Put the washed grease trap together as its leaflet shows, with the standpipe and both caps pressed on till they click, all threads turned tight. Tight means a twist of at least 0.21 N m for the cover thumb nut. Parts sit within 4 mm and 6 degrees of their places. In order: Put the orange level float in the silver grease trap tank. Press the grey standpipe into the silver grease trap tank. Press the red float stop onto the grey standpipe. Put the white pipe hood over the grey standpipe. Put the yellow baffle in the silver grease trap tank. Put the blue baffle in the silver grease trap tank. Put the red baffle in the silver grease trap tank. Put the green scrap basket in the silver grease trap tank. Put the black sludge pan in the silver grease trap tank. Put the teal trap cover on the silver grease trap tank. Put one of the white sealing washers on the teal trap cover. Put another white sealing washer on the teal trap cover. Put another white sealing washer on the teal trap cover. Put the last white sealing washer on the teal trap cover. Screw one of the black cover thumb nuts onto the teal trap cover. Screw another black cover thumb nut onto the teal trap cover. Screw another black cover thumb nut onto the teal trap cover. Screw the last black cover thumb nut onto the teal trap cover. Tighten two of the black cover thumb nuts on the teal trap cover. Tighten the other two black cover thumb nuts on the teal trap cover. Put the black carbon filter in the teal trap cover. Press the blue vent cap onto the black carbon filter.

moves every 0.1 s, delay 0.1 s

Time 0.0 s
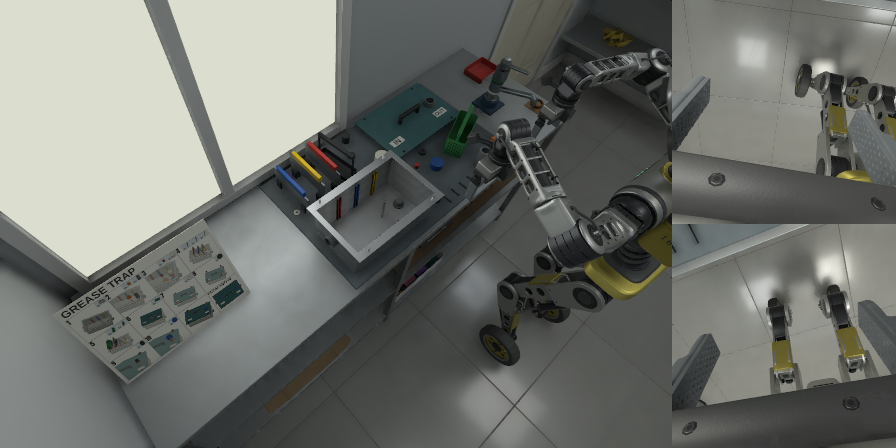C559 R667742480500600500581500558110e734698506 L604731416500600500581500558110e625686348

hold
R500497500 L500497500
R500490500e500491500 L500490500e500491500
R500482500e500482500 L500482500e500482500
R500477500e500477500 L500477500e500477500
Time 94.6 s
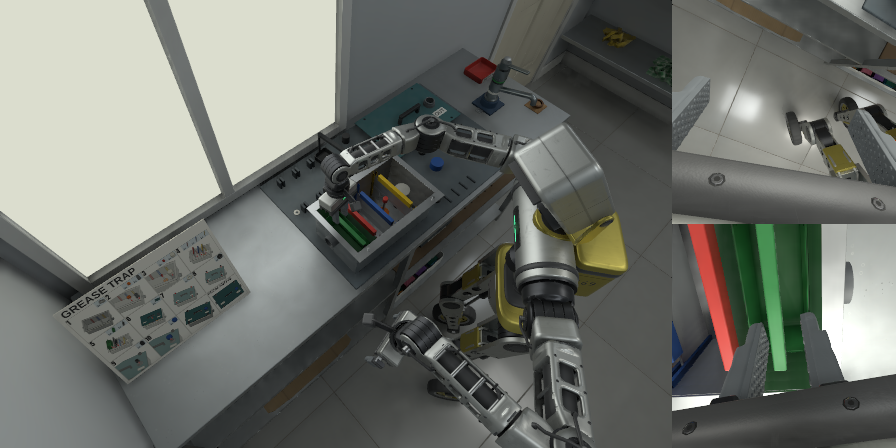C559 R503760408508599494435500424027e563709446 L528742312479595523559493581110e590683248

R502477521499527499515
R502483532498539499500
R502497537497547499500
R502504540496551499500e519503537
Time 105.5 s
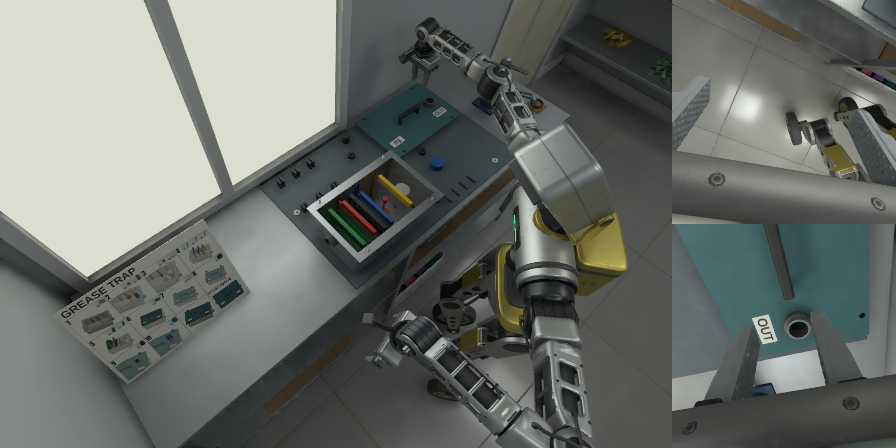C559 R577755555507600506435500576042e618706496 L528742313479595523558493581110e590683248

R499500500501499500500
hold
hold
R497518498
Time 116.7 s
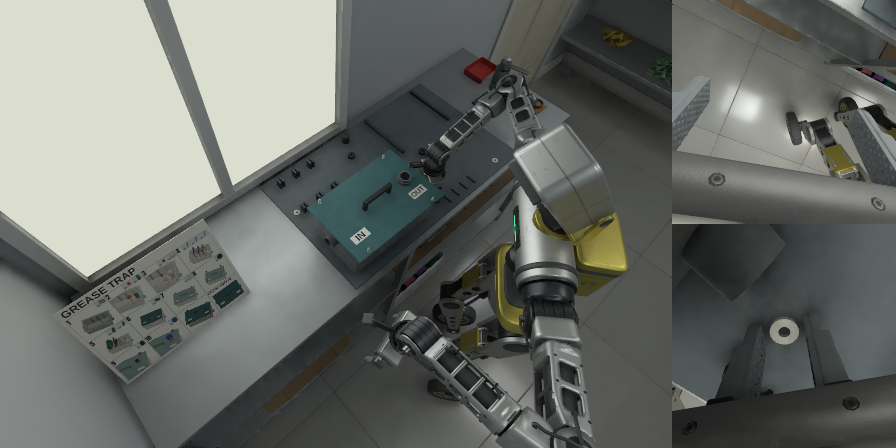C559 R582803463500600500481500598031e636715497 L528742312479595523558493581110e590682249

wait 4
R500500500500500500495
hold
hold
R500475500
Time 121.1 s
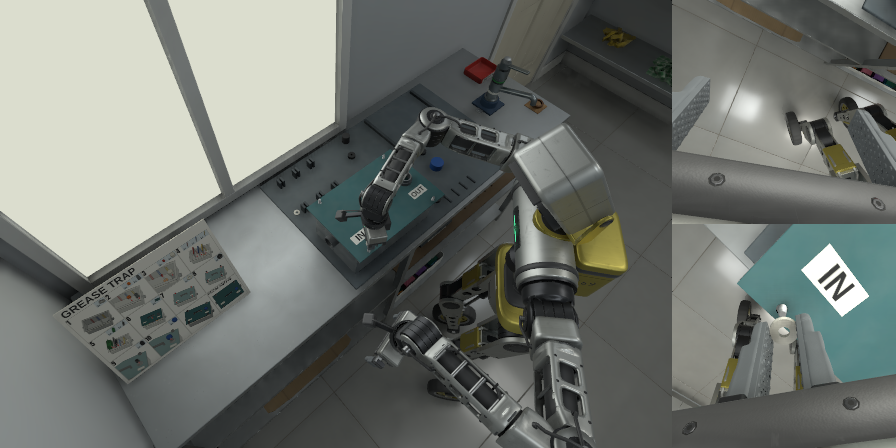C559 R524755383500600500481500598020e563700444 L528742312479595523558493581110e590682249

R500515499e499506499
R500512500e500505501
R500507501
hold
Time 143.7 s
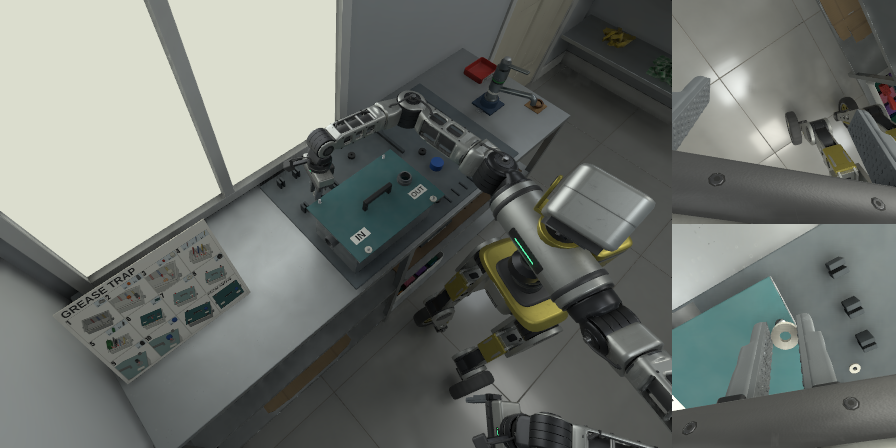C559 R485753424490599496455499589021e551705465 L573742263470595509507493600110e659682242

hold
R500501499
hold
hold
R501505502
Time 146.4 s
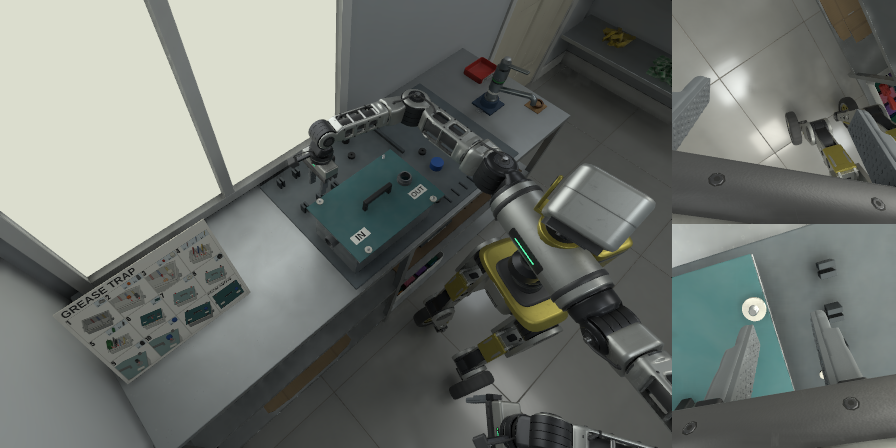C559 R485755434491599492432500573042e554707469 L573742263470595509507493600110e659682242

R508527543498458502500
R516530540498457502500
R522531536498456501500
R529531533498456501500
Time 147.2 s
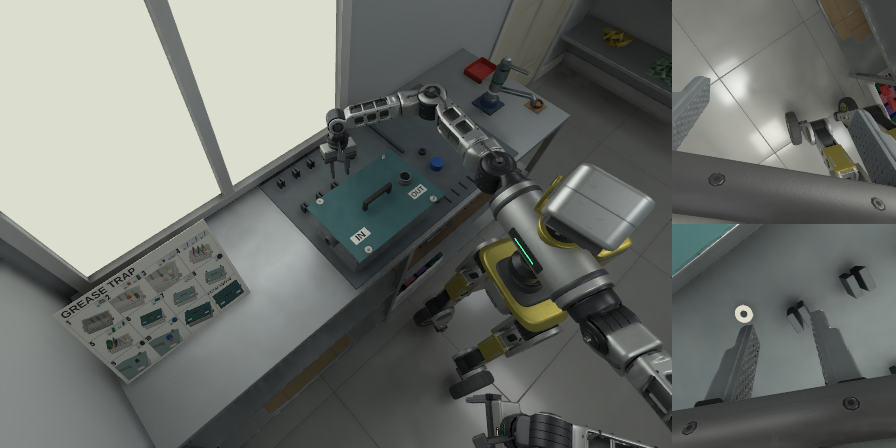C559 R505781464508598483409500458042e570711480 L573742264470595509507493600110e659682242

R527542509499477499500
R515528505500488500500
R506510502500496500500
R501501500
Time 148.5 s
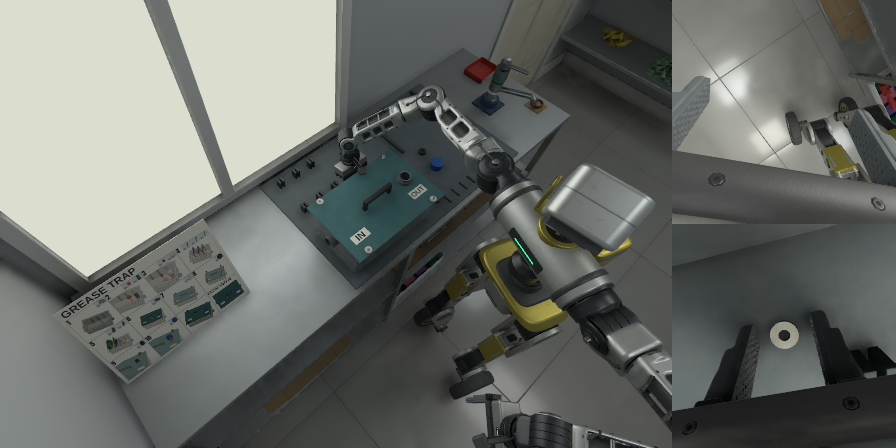C559 R517802467514598484425500434042e571712480 L573742263470595509507493600110e659682242

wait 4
R500500500500500500495
hold
hold
R501476500
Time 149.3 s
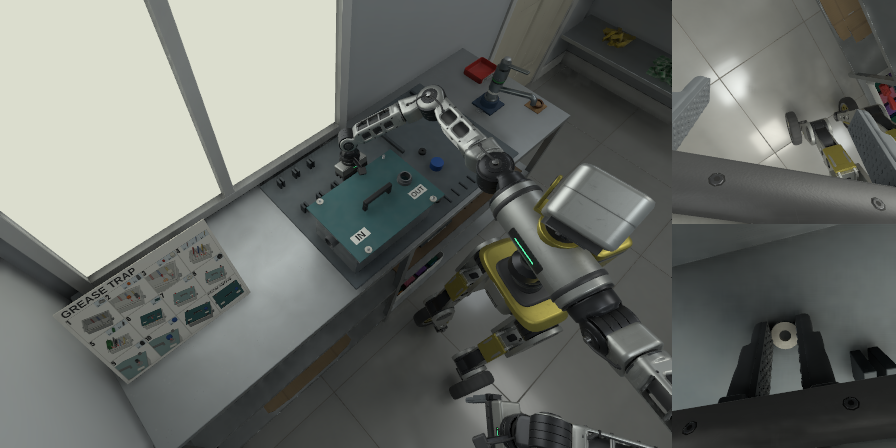C559 R517802467514598484425500434020e571712480 L573742264470595509507493600110e659682242

R501452500
R503438501
R505435501
R509434501
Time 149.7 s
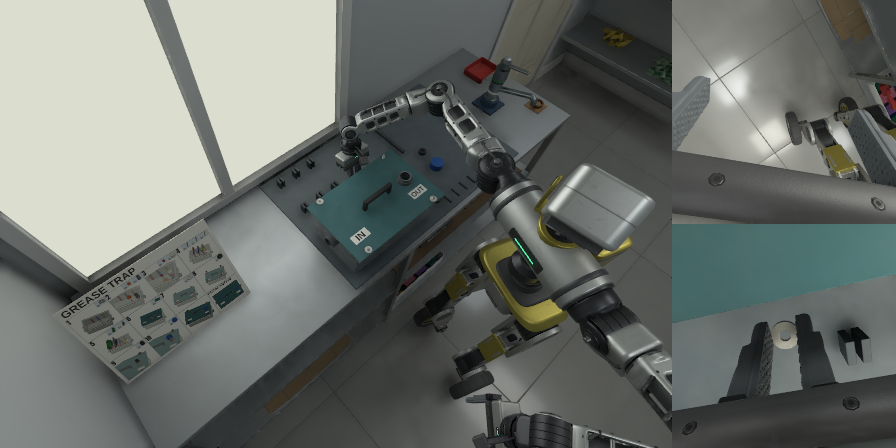C559 R517785467513598484425500434020e578709483 L573742263470595509507493600110e659682242

R515437502
R527449504e528498507
R538465505e536500507
R543481505
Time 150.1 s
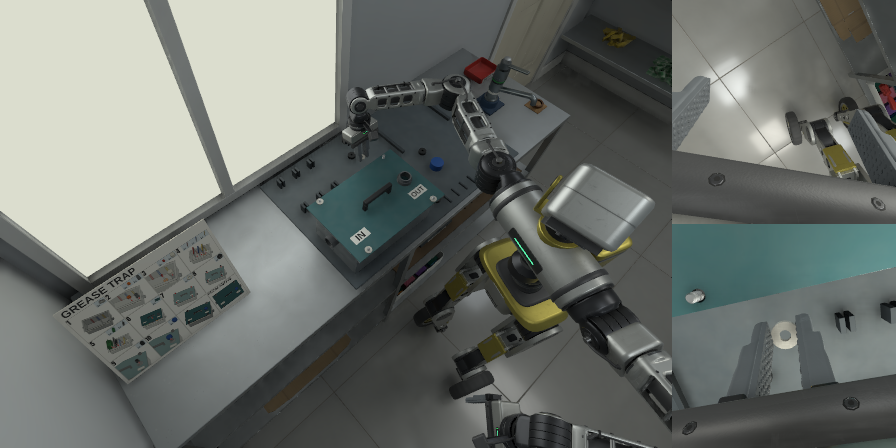C559 R524759468513598485425500434020e588707486 L573742263470595509507493600110e659682242

R542493504
R527499503
R510501501
R501501500
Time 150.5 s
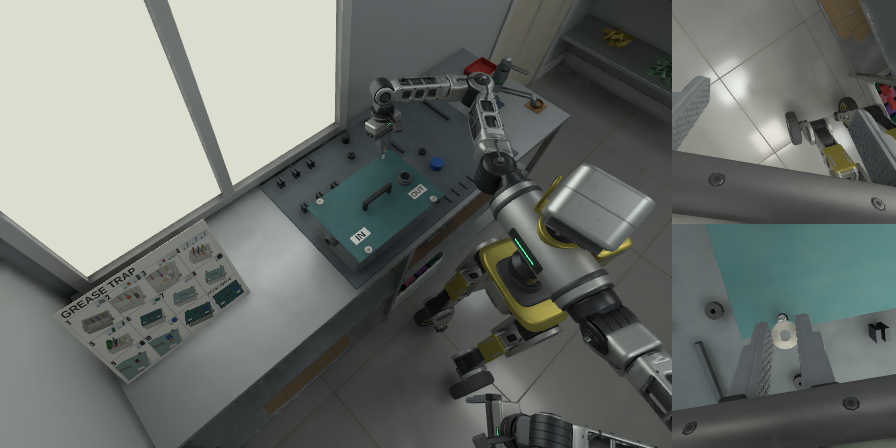C559 R540754470513598485425500434020e604706488 L573742264470595509507493600110e659682242

hold
hold
R501502500
R501504500
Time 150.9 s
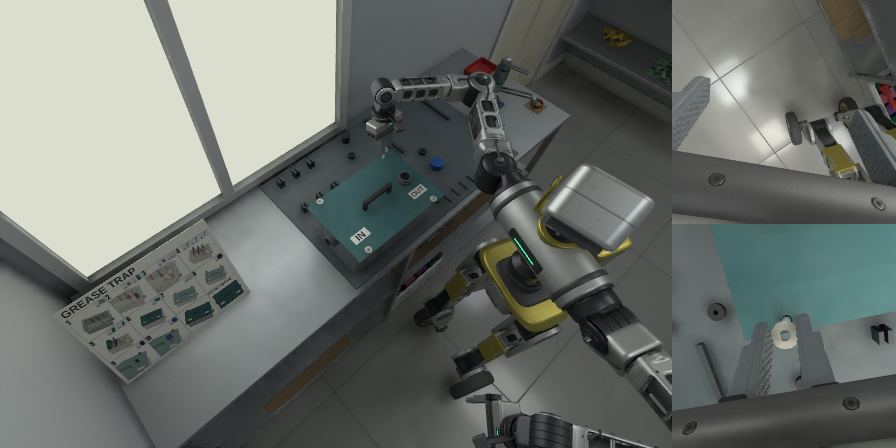C559 R540755470514598484425500434020e604706488 L573742263470595509507493600110e659682242

R501509500
R500513500
R500514501
R500512501
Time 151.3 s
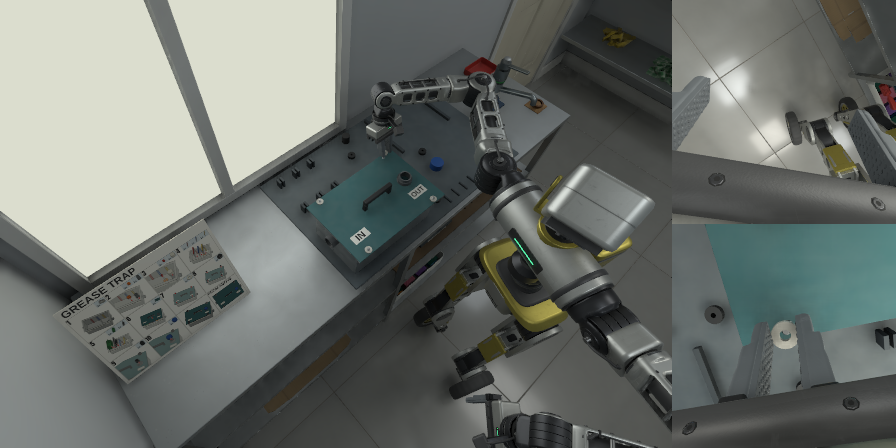C559 R541759470514598484425500434020e605706488 L573742264470595509507493600110e659682242

R500507500
hold
R500501500
hold
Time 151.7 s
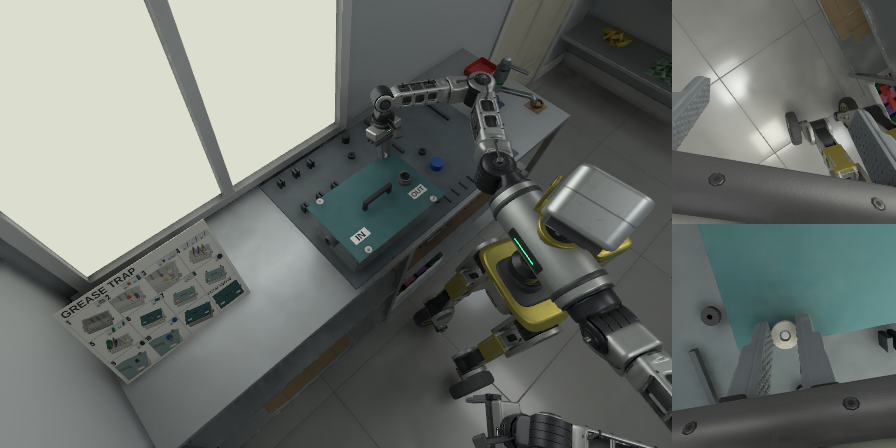C559 R541761470514598484425500434020e605706488 L573742263470595509507493600110e659682242

hold
R500503500
R500506500
R500506500
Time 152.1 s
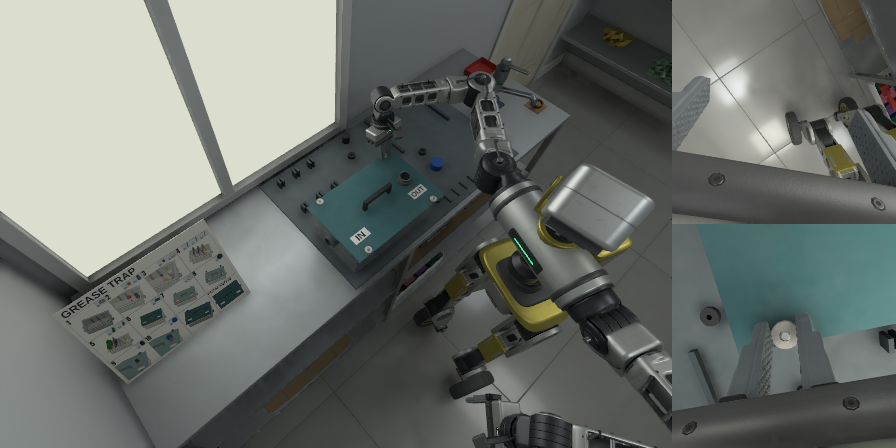C559 R541763470514598484425500434020e605706488 L573742263470595509507493600110e659682242

R500503500500500500516
hold
hold
hold
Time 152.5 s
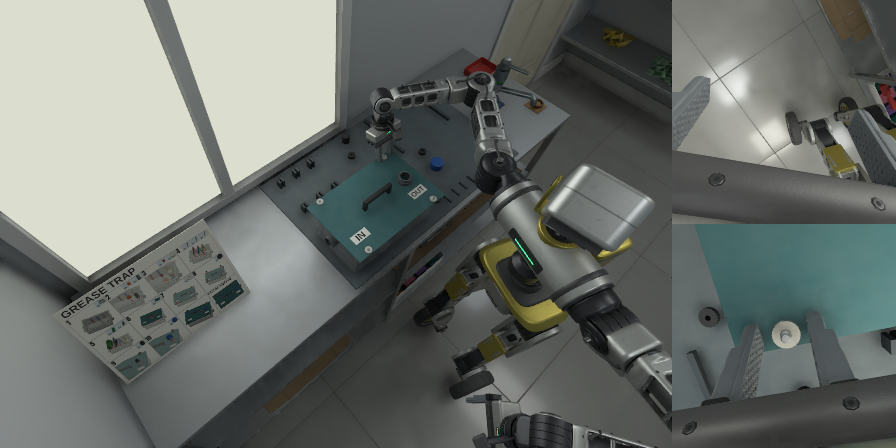C559 R541764471514598484425500434036e605706488 L573742263470595509507493600110e659682242

R501498500500500500513
R505482504501501501500
R511466510502504502500e516500499
R523472520505508504500e532500497
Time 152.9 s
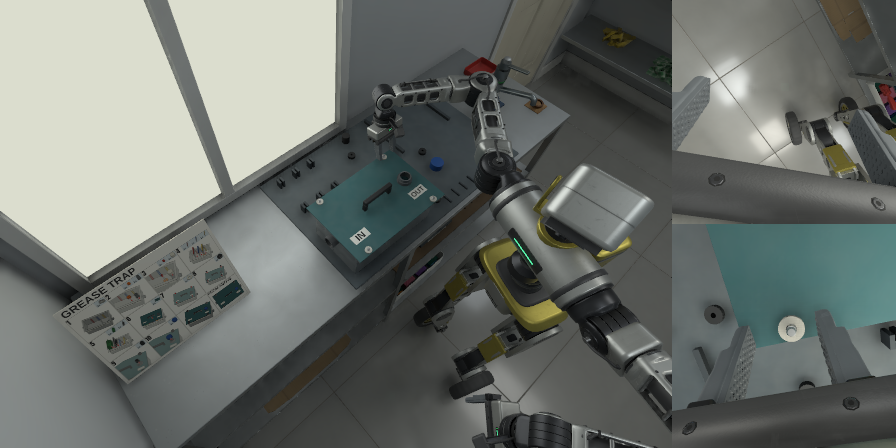C559 R542758472513598485424500435049e606706488 L573742264470595509507493600110e659682242

R533490529507511505500e546501494
R536508532508511505500e548502491
R533523529507510504500
R525536522505508503500
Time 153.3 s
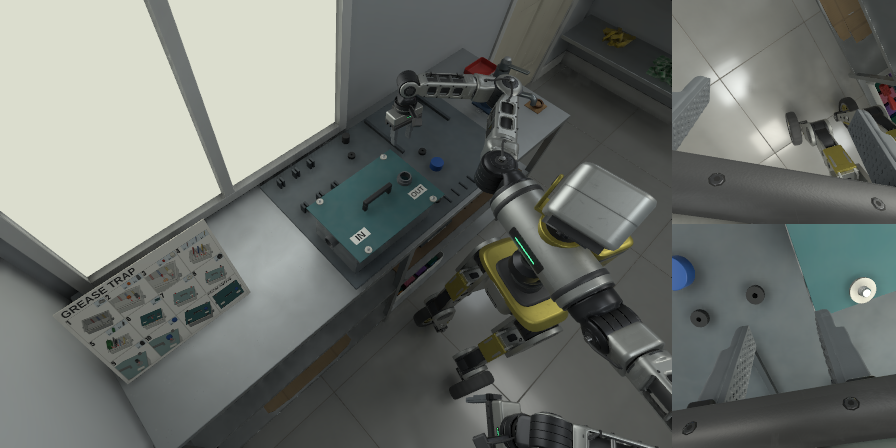C559 R556756484504600494415500447049e623706485 L573742264470595509507493600110e659682242

R518544516504506502500
R512549511503504502500e511510496
R508551507502502501500e504513498 Le501502501
R504550504501501501500e498514501 Le500500501
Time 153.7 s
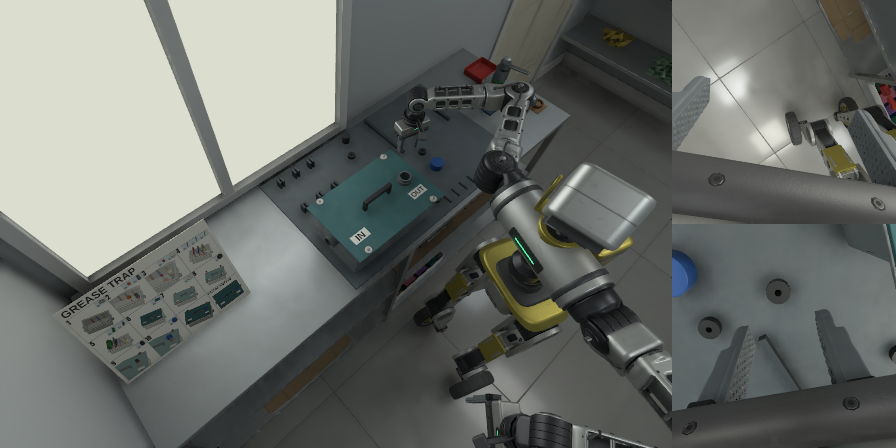C559 R563776490500600499411500455049e633709482 L573742264470595509507493600110e659682242

R501546502501501500500e495512502
R501529501
R500511500
hold
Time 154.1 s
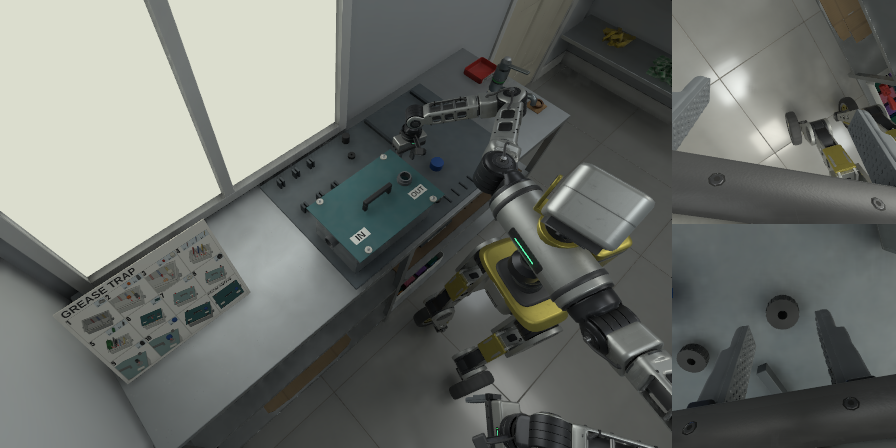C559 R564792491501600500411500455049e631714482 L573742264470595509507493600110e659682242

hold
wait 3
R501499500
hold
hold
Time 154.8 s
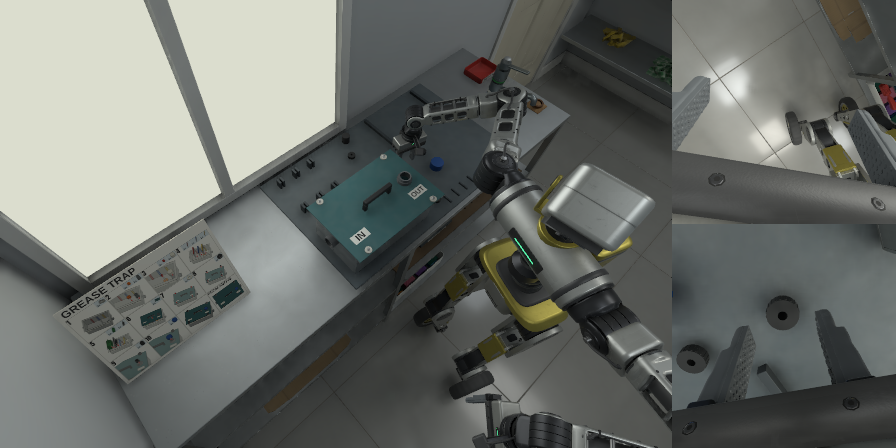C559 R564792491500600500410500455049e631714482 L573742264470595509507493600110e659682242

hold
R501511500
R501521500
R500523501
R500518501
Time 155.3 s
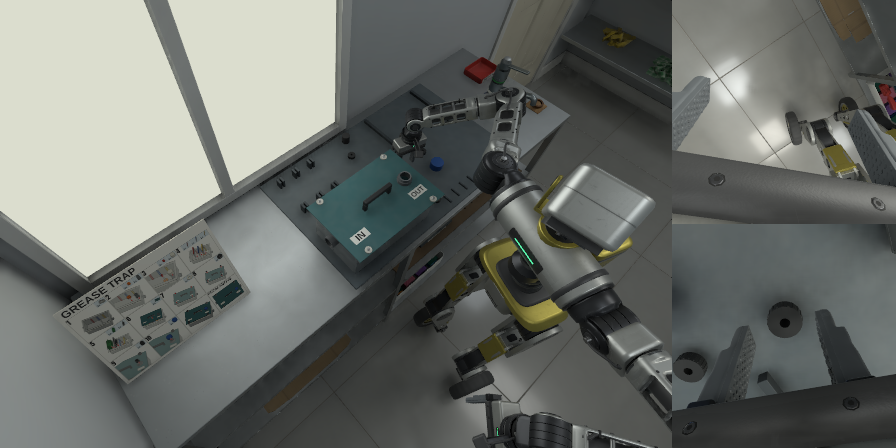C559 R564796491501600500410500455049e630715483 L573742263470595509507493600110e659682242

R501511500
R500505500
R500501500e502504499
hold
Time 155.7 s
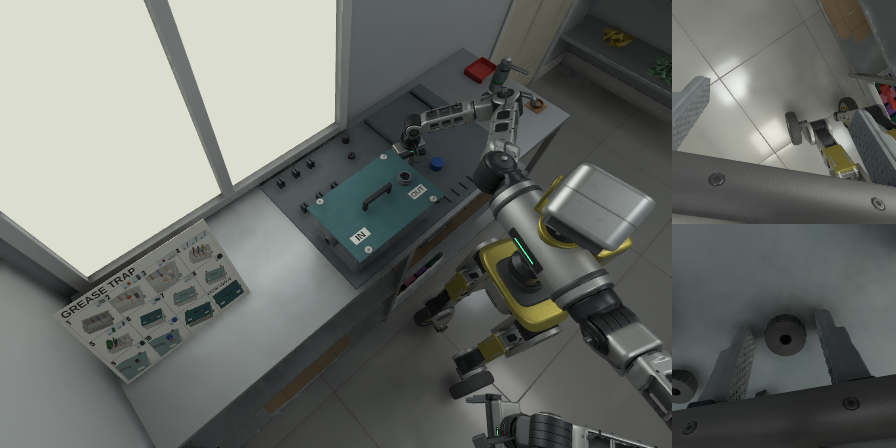C559 R564802491500600500410500455049e629716483 L573742263470595509507493600110e659682242

hold
R500500500500500500472
hold
hold
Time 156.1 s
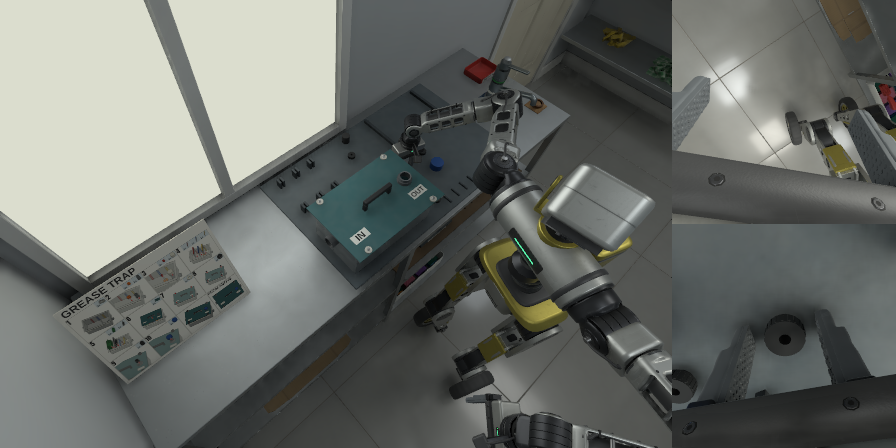C559 R564802491500600500411500455043e629717483 L573742264470595509507493600110e659682242

hold
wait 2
R500475499500500500490
R499449497500499500500e514485496
R498437493500497500500
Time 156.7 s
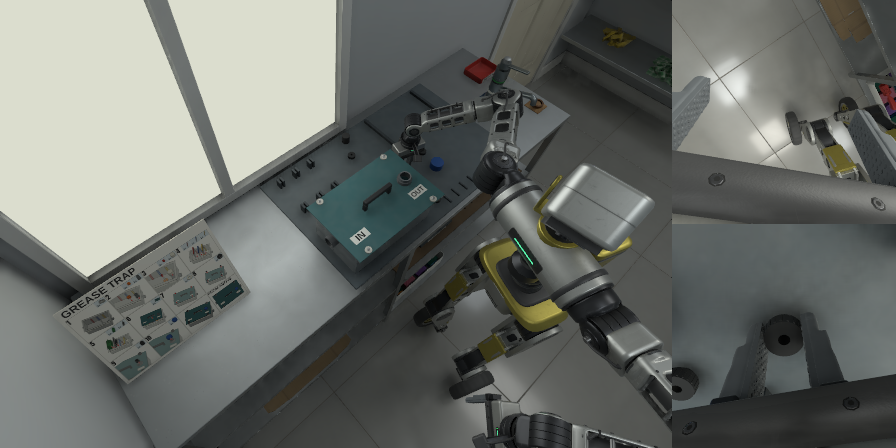C559 R564798491500600500410500455027e630715483 L573742264470595509507493600110e659682242

R496436488500495500500
R493438480500492500500e502485499 Le501500500
R490441472500488500500e496490501
R487446463499485499500e486493506
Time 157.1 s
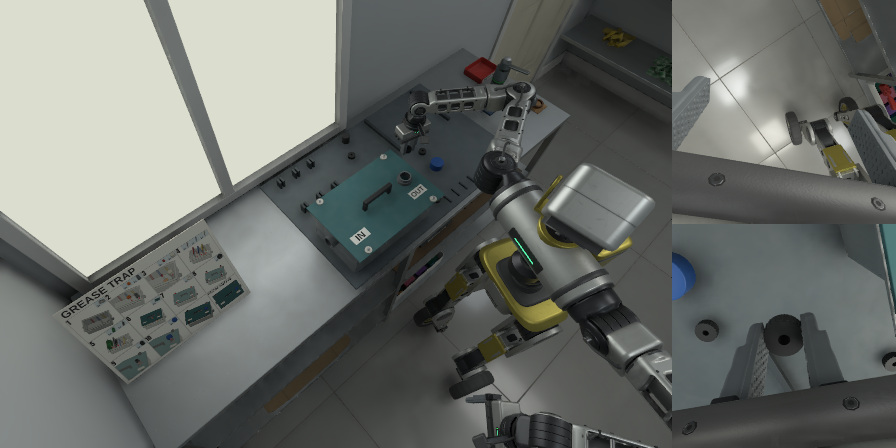C559 R562771486500600501414500449027e634708481 L573742264470595509507493600110e659682242

R484453456499482499500 Le500501499
R481463449500478500500e467493510
R480473443500476500500e458495511
R478480440499475499500
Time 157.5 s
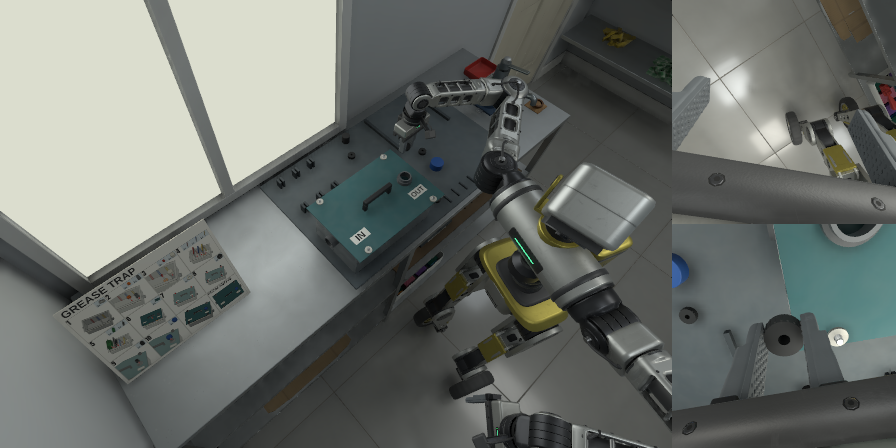C559 R556750468500600501430500428027e625705485 L573742264470595509507493600110e659683242

R477487439499474499500
R477494437499474500500
R477498436499474500500
R477501437499474500500
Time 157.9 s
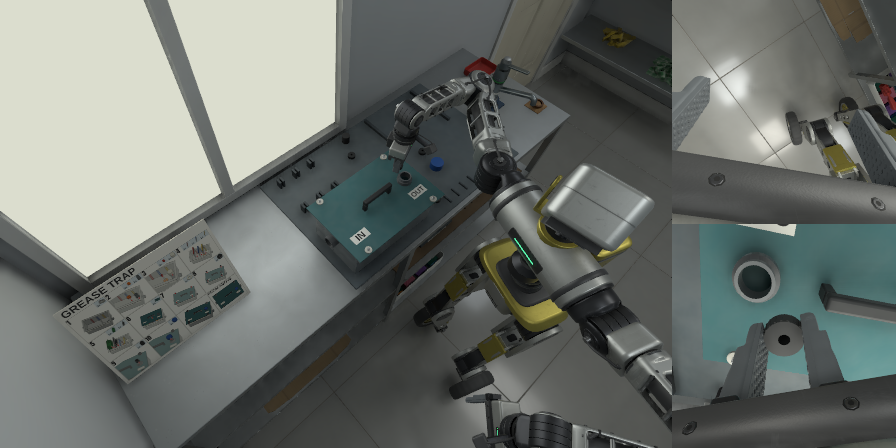C559 R546744441500600500462501407027e599705487 L573742264470595509507493600110e659682242

R477502437500474500500
R477501437500474501500
R477501437499474501500e432509458
R478501440499475500500e442505453
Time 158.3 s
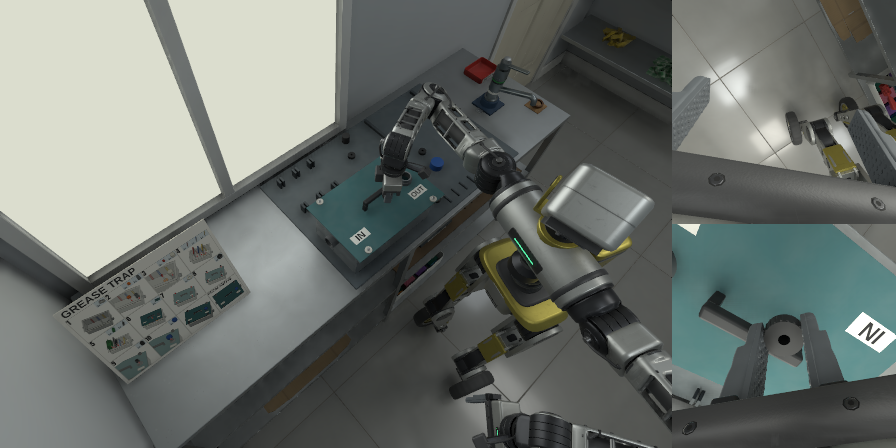C559 R536744414500600501501501400027e564709477 L573742264470595509507493600110e659682242

R479502443499476500500
R481507449499478500500
R484511457500482501500
R490509474500489501500
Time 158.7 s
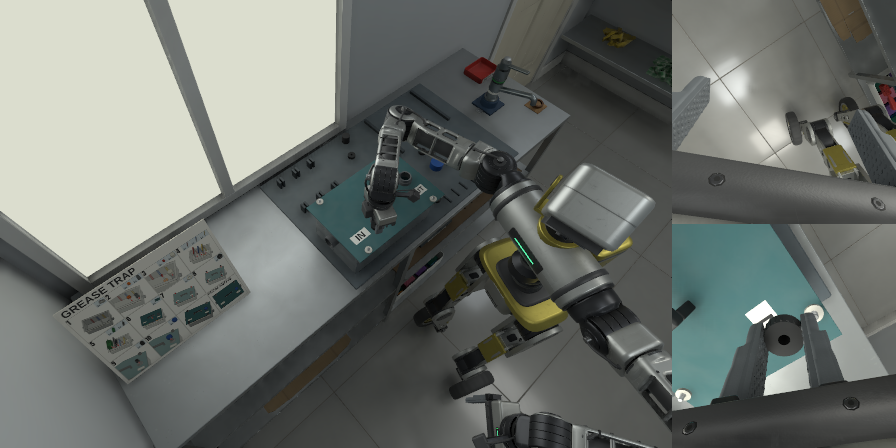C559 R527746389501600500536500407027e543712456 L573742263470595509507493600110e659682242

R496504491
hold
R500500501
hold
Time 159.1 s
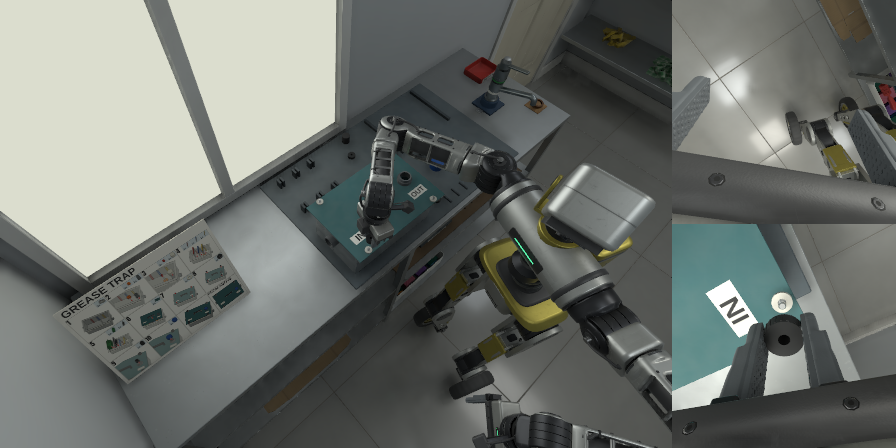C559 R525748383500600500545500411027e539713450 L573742264470595509507493600110e659682242

hold
R499513501
R499525501
R499525501
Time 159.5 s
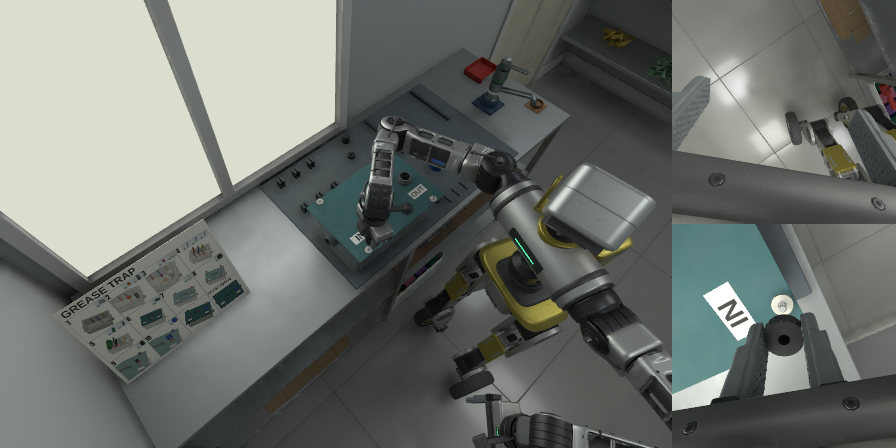C559 R524752383500600500545500410027e539714451 L573742263470595509507493600110e659682242

R499519500
R500515500
R500513500
R500508500
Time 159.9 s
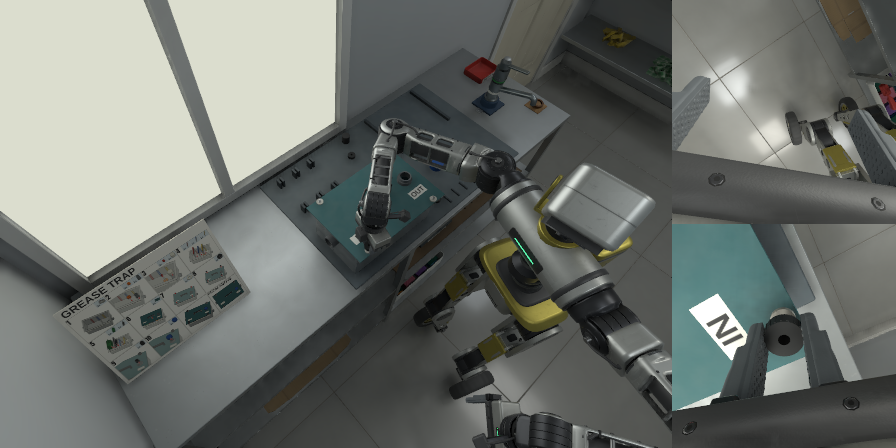C559 R524760383500600500545500410027e540718452 L573742263470595509507493600110e659682242

hold
hold
R500501500500521500500
R500501500499543500500e501498502
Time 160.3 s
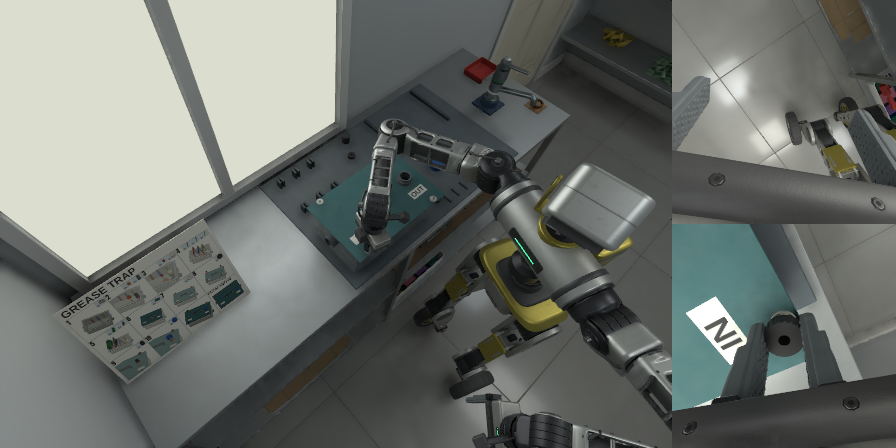C559 R524761383500600500541500409026e541718452 L573742264470595509507493600110e659682242

R500501500500552500500
R500501500500553500500
R500501500499553500500
R500501500500553500500
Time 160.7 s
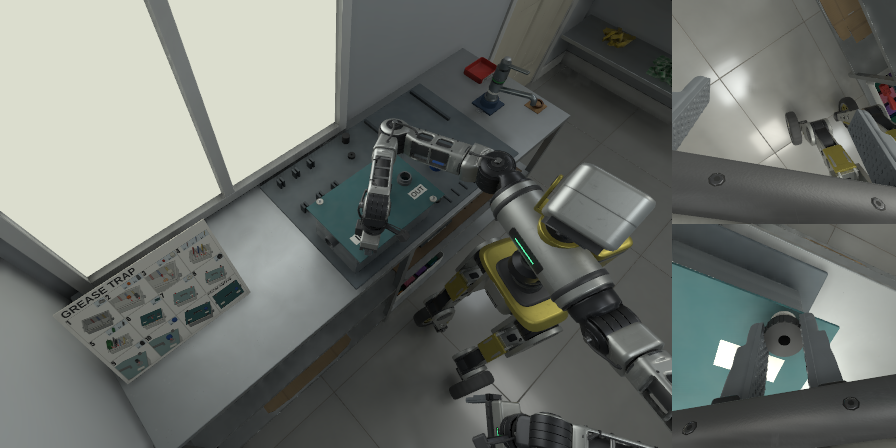C559 R524761383500600500468500405026e541718452 L573742263470595509507493600110e659682242

R500501501500553500500
R500501501500553500500e500499500
R501501501500554500500
R501501501500554500500
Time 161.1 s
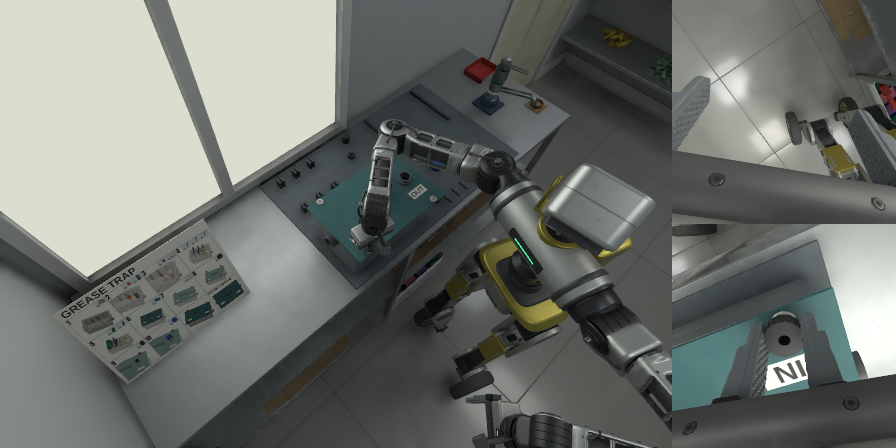C559 R524761383500600500410500455026e541719452 L573742263470595509507493600110e659682242

R501501501500553500500
R501501501500552500500
R501501501500552500500
R501501501500553500500e501498503
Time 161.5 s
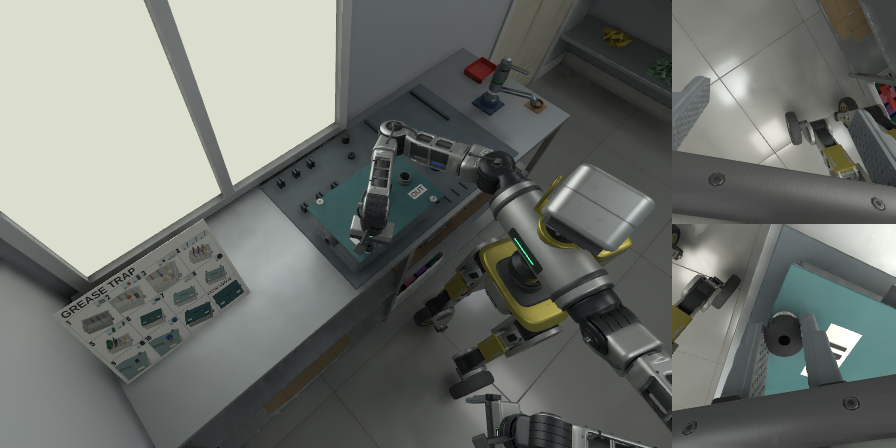C559 R524761383500600500405500532026e541720452 L573742263470595509507493600110e659682242

R502501501500553500500
R502501501500553500500
R502501501500553500500
R502501501500553500500
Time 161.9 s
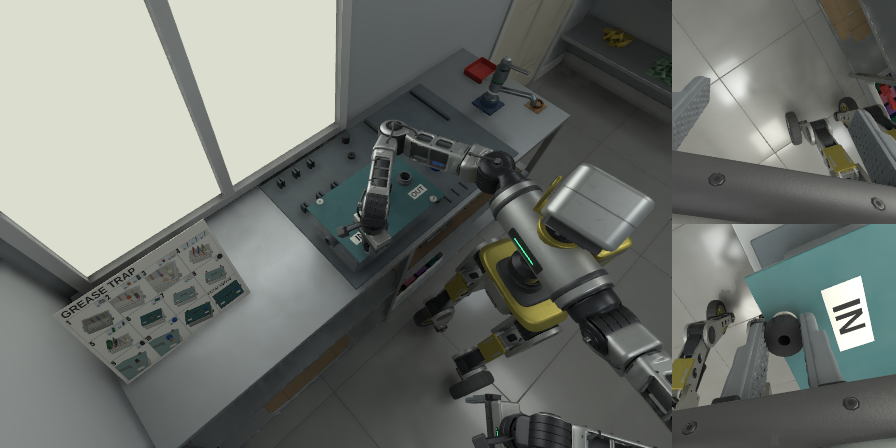C559 R524761383500600500455500589026e541719452 L573742263470595509507493600110e659682242

R502501501500552500500
R502501500500552500500
R502501500500553500500e500499500
R502501500500553500500
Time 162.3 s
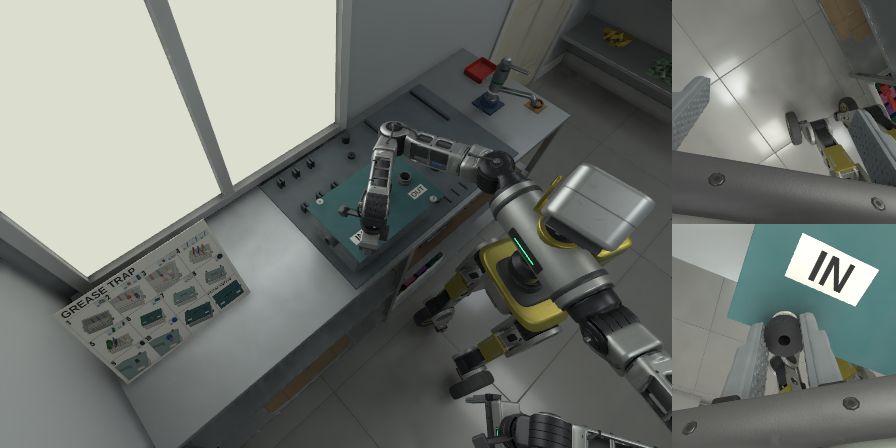C559 R524761383500600500531500595026e541720452 L573742264470595509507493600110e659682242

R502501500500552500500
R502501500500552500500
R502501500500553499500
R502501499500549499500
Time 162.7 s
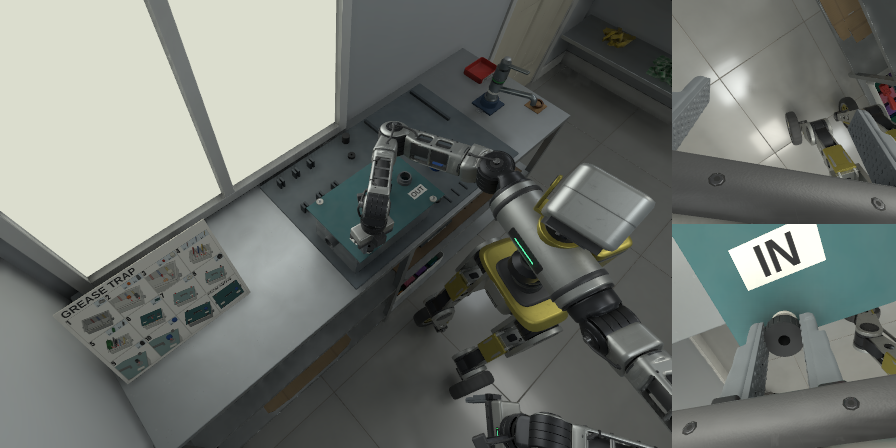C559 R524761383499600500589501546026e541721452 L573742264470595509507493600110e659682242

R502501499500531500500
hold
R501501499500502499500
hold
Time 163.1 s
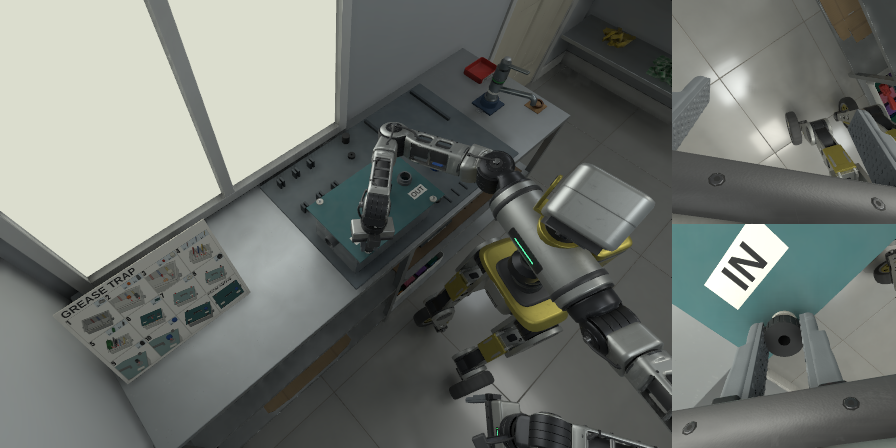C559 R524761383499600500600501510026e541721452 L573742264470595509507493600110e659682242

hold
R501501499500500499516
hold
hold
hold
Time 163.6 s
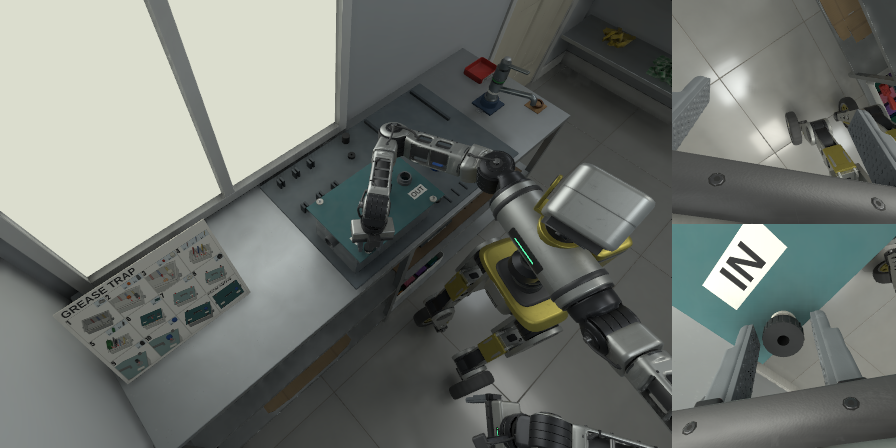C559 R524762383500600500600500509042e541721451 L573742264470595509507493600110e659682242

R500495501500499500500
R500475505500497500500e499486502
R499456513500492500507e502472510
R498456532500481500500e513473524
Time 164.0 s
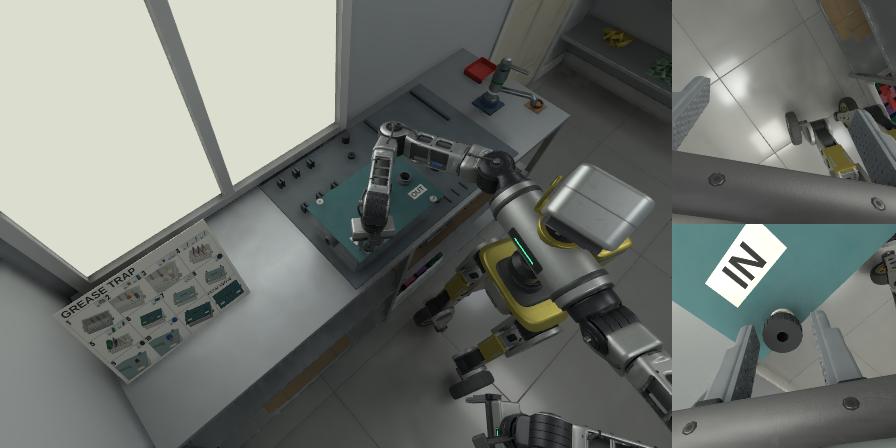C559 R524757384500600500599500511042e541719452 L573742264470595509507493600110e659682242

R496469550500471500500
R495487561500465500500
R495501565500462500500
R496509566500460500500
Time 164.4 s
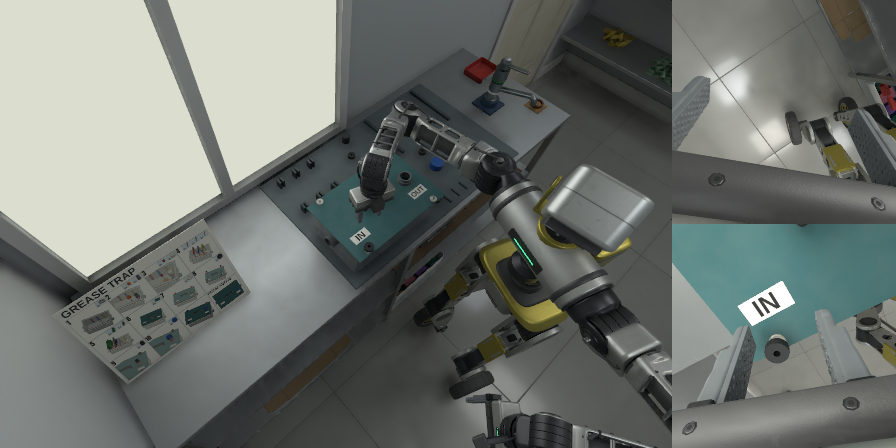C559 R522744403500600500588500548049e550711465 L573742264470595509507493600110e659683242

R495512566501460500500
R495513565501461500500
R495513565501461500500
R495512565500460500500
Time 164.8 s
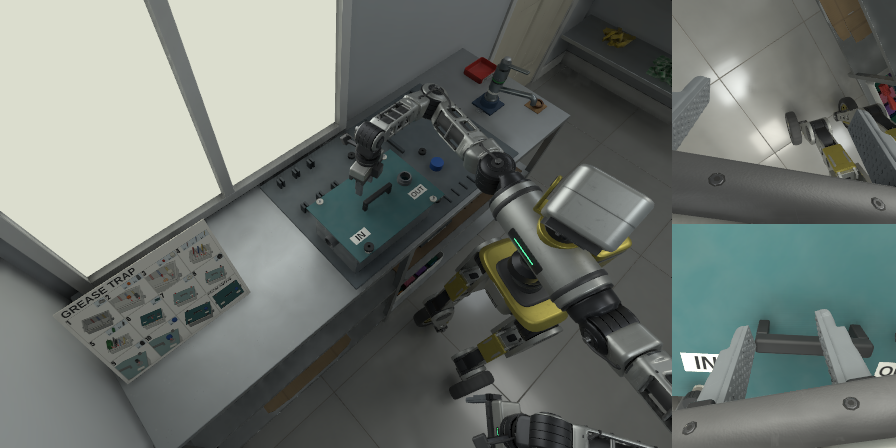C559 R520748431500600500547500588049e571709480 L573742264470595509507493600110e659683242

R495512565500460500500
R495513565500460501500
R495514565501460501500
R495518564501461500500
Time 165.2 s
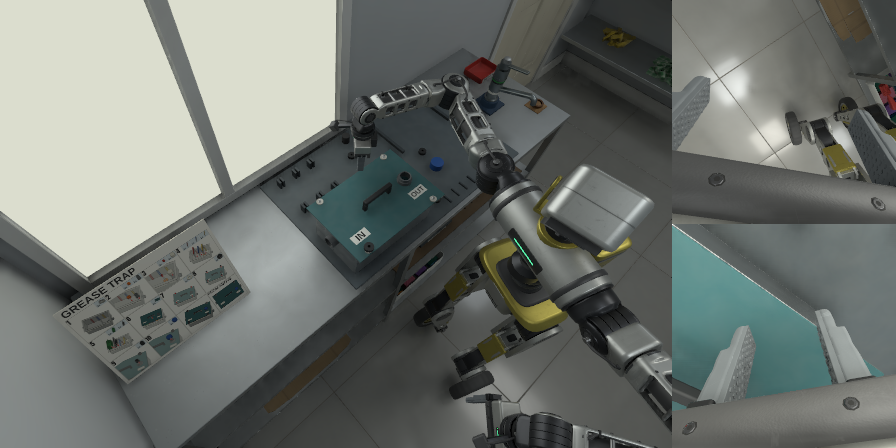C559 R518754460500600499491501600049e586705485 L573742264470595509507493600110e659683242

R494523562501463500500
R494530558500465500500
R495537553500467500500
R496545543501473501500
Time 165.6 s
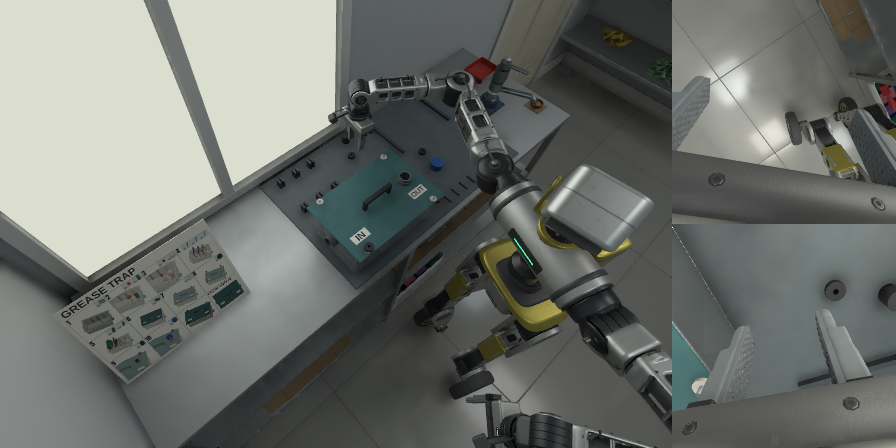C559 R516763487501600499441501580049e588704486 L573742264470595509507493600110e659683242

R497550532501479501500
R497552519501486500500
R497548510500492500500
R498531503
